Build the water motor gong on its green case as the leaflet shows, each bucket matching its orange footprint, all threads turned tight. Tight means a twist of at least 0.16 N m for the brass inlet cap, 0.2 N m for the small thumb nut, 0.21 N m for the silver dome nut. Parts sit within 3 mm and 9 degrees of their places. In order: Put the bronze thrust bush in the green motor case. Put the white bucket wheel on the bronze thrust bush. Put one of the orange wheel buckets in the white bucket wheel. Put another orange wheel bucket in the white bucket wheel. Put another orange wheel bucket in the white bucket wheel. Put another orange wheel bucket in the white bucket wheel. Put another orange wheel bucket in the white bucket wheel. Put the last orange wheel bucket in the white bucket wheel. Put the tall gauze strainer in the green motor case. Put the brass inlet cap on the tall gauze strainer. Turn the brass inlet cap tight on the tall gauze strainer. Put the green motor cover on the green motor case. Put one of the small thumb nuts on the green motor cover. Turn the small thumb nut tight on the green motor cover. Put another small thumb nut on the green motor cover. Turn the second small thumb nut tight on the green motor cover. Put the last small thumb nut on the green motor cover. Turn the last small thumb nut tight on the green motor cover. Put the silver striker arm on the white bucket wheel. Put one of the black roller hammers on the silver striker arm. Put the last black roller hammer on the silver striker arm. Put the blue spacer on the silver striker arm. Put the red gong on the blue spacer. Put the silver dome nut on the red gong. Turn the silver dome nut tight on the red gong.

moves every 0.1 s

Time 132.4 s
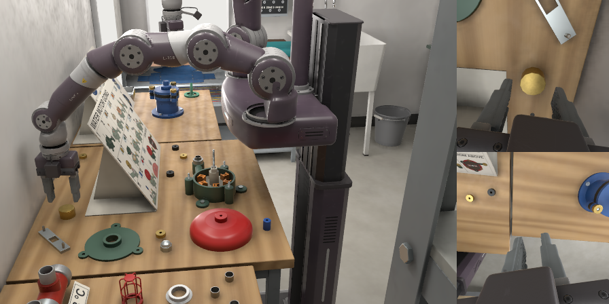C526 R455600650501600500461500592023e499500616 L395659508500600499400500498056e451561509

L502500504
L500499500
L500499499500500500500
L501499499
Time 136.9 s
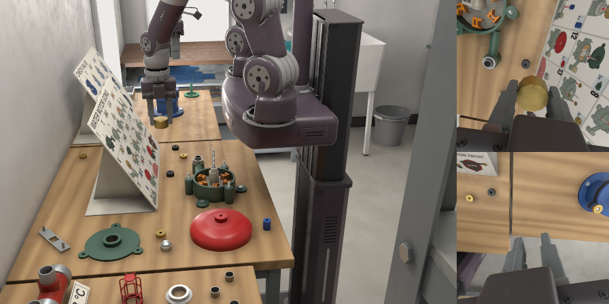C526 R455600650501600500461500592023e499500616 L454627562500600498402499479041e490516537

L506527543502496500500
L504532527
L502534512501499501500
L502531503
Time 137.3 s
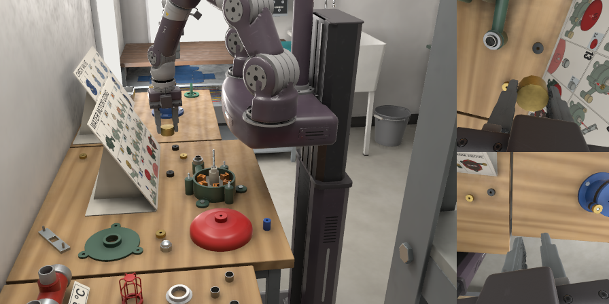C526 R455600650501600500461500592023e499500616 L455640575500600499403500475041e486527548

L501524500
L501513499
hold
hold
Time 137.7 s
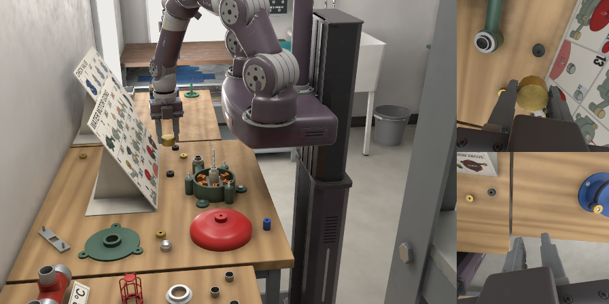C526 R455600650501600500461500592023e499500616 L455647575499600499403499475041e484531550

hold
B496501500
B484505500
B470511500
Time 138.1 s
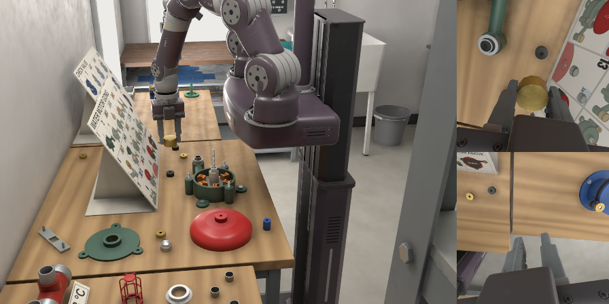C526 R458601649501600500461500592023e502500616 L458647575500600499403500475041e487531550

B459515500
B456515500
B462513500
B474509500
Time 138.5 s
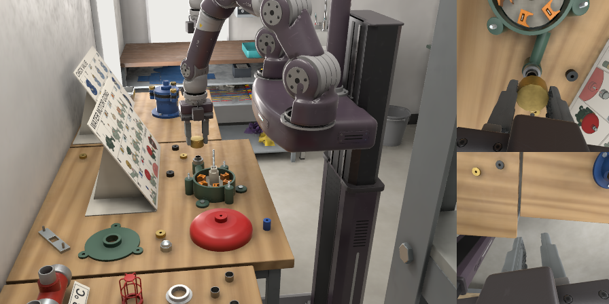C526 R480599644500600501461499592023e520500612 L479646570499600500403498475041e505531546

hold
hold
hold
hold
